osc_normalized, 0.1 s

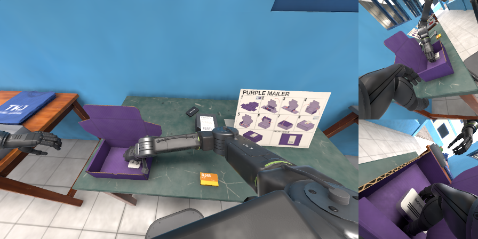R 433 115 797, 20 -7 -98, 32 95 0, 69, tips 13 -2 105, 17 81 106, 3 80 105, -10 80 102, -22 76 91. L 498 415 931, 3 -21 -98, -14 97 -21, 40, tips 12 -13 104, 18 -66 105, 4 -66 105, -10 -66 102, -23 -68 92. Base. Camera 130 -19 1374, 65 -19 -74, -27 -96 0

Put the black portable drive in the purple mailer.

[0.000, 0.000, 0.000, 0.000, 0.000, 0.000, -0.72, 0.000, 0.000, 0.000, 0.000, 0.000, 0.000, 0.000, 0.000, 0.000, 0.000, 0.000, 0.000, 0.000, 0.000, 0.000, 0.000, 0.000, 0.000, 0.000, 0.000, 0.000, 0.00, 0.000, 0.000, 0.000, 0.000, 0.000, 0.000, 0.000, 0.000, 0.000, 0.000, 0.000, 0.000, 0.000, 0.000, 0.000, 0.000, 0.000, 0.000]
